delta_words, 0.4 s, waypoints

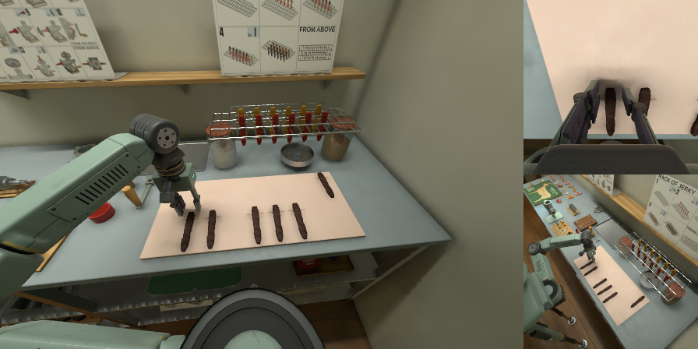R -219 429 320, 0 100 0, 100 0 10, 38. Base. Head -6 43. Camera 476, 0 68 73, 100 0 0

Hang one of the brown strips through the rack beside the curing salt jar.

R left 1 down 17 ccw 1 B500500500
